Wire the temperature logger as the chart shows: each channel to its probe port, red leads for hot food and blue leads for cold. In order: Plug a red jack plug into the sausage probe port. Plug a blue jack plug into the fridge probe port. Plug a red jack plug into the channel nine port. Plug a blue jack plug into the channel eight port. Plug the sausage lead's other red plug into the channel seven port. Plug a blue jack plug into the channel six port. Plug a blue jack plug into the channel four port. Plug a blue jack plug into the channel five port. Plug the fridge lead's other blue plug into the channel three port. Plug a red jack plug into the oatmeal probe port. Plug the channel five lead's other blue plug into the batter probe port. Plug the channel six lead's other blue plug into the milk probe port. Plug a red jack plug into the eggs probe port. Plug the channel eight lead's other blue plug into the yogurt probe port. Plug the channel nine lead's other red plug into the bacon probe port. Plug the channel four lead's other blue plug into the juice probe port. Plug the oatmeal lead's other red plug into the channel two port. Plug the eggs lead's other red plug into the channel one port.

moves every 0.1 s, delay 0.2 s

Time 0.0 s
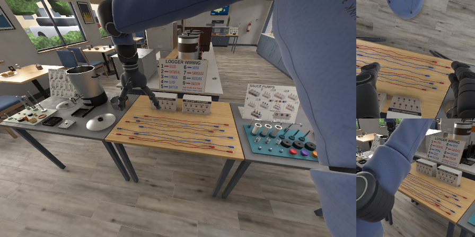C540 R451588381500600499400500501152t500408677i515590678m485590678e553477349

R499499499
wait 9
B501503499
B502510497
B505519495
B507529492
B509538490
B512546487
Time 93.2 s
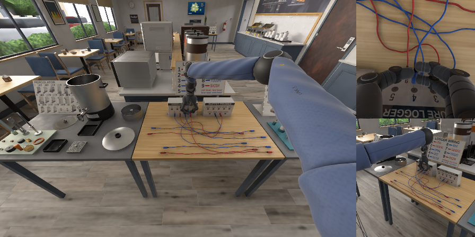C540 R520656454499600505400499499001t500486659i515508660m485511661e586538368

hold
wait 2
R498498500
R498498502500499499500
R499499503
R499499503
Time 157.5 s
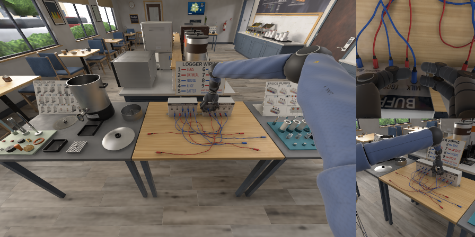C540 R562655460500600508400500500017t500480659i515519660m485519660e608533360

R515478464499508500500t500497500i500504500m500504500e531486482
R525485463499518501500t500496500i500505500m500505500e536494480
R534493467499528501500i500504500
R538498471498533501500
R537501473498534501500
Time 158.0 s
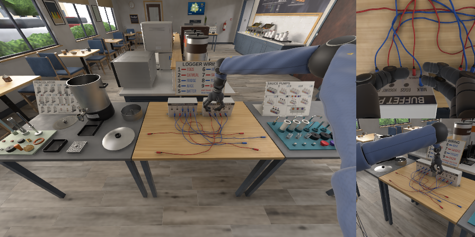C540 R568645447501600509401500514026t500475659i515524660m485524660e623525351

R537504474498534501500e529511482
R537504475499535501500e528512482
R536507475499534501500e527514482
R536510475498534501500e525514482
R536514476498534501500e520505483
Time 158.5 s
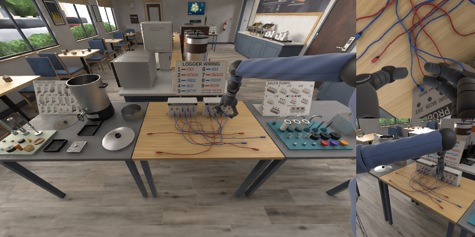C540 R588647432503600506429498570030t500473659i515526660m485526660e641530340

R534517477499533501500e519504483
R532520478499531501500e520512483
R530524479499527501500
R523526484499517500500
R515525488500507500500
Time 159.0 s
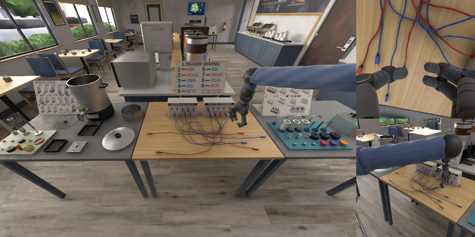C540 R607655420503600501483499599030t500473659i515526660m485526660e654534329

R509520492
R506514494
R502505497
hold
hold
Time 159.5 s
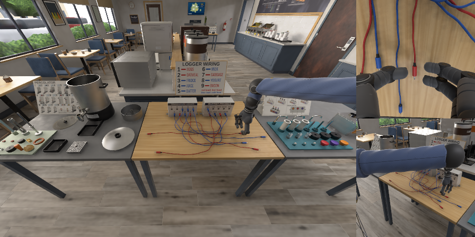C540 R616668414503600500500500600030t500473659i515526660m485526660e659541325

R500504500500499500500
R500509500500498500500t500504500i500496500m500496500e496504505
R500511500500497499500t500504499i500498499m500499499
R499510500t500507498i500496499m500496499
R499509499500499500500t500500499i500499500m500499500
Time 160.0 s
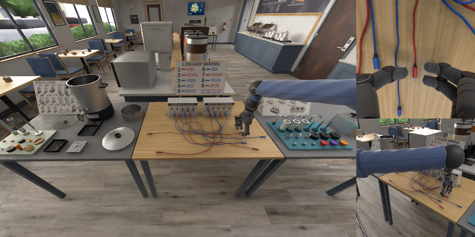C540 R616671414503600500498500600029t500474659i515525660m485525660e659542325

R499506499t500502499i500497499m500496499
R499503499t500499502i500499501m500499501
Rt500501500i500498499m500498499
R499499499t500501501i500498501m500498501
Rt500504500i500495500m500496500
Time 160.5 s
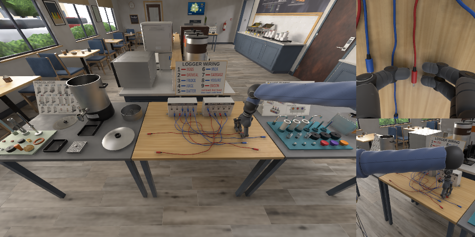C540 R616676414503600500496500600020t500478657i515521659m485521659e658544326

Rm500496501
Rt500504500i500495500m500495500
Rt500503500i500495500m500495500
Rt500503500i500495500m500495500
Rt500503500i500495500m500495500
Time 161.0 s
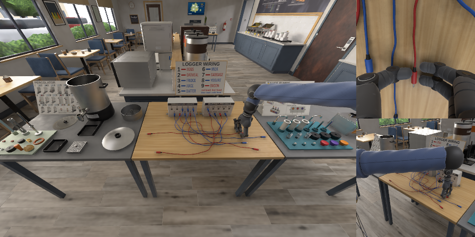C540 R616676414503600500496500600012t500482658i515516660m485517660e658544326

Rt500500501i500495500m500495500
Rt500498500i500495500m500501500
Ri500495500m500501500
Ri500495500
Ri500495500
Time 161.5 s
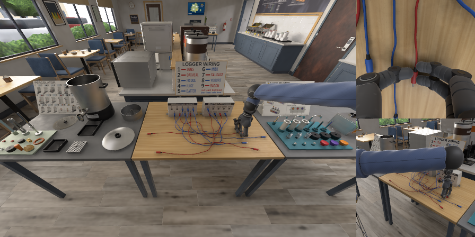C540 R616676415503600500496500600004t500483659i515509660m485511660e658544326

Rt500505498i500498498m500497498
hold
hold
Rm500497499
R499495499t500504499i500497499m500496499
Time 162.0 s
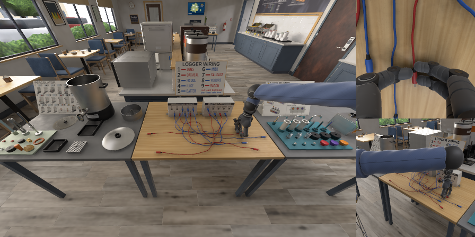C540 R616676414503600500496500600003t500484658i515506660m485513660e658544326

R499487499t500504498i500496498
R496477502500497500500t500505498m500496498
R488468509500489500500t500506497i500495497m500495497
R480464515500481499500e485480513
R476467519500473499500t500507497i500494497e480479517
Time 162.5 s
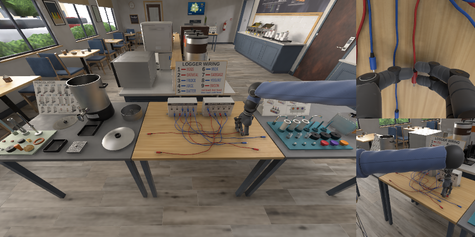C540 R616671415503600500494500600003t500484659i515507660m485512660e658542326

R476471521500468499500t500507496m500494497e479481517
R476474520500467499500t500508496e479485517
R475475520500466499500i500493496m500493497e478485517
R473477520500466500500t500509495e476484517
R470480520500466500500i500492496m500492496e474485518
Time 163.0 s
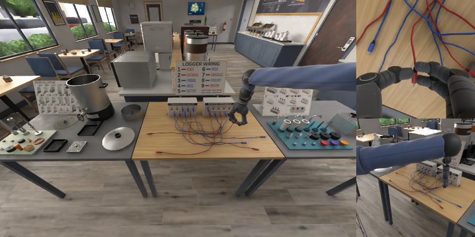C540 R605655425504600502446500584002t500485659i515507661m485512660e649531333

R468483519501466499500e473489519
R465488518501466499500t500510494i500491495m500491495e472491519
R464495516501467499500e471494519
R464501517501470500500t500511493i500490494m500490495e469498521
R465508522501477500500e466507524
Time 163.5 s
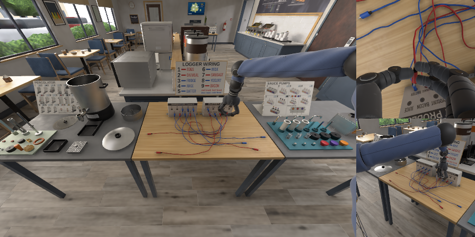C540 R589647436502600504406500535002t500485659i515507661m485512660e636523342

R472512526501486500500t500512493e470522524
R484516525t500513492i500489493m500489494e476529521
R495515521500499500500e481523515
R499510515t500514492m500488494e486516510
R499505508i500488493
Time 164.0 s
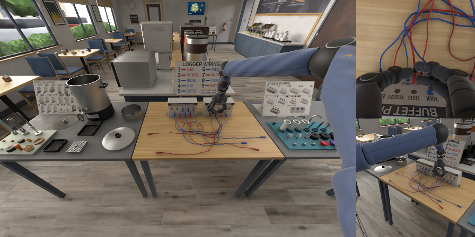C540 R574652449500600505400500499002t500485659i515507661m485512661e621528353

R499500503t500515491m500487493
R499499500i500487492
R499499499501500500500t500516490m500486492
hold
R499498500501500500500t500517489i500486491m500485492
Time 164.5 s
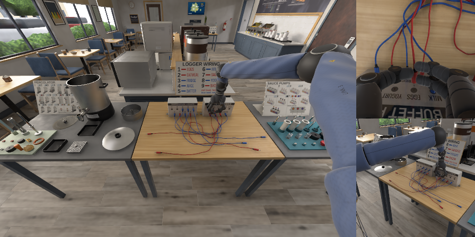C540 R574655454500600505400500499002t500485659i515506661m485512661e616531356

R499498502503500500500
R499498503504500500500
R499498503
R499499503
R499499503t500518488i500485491m500484491
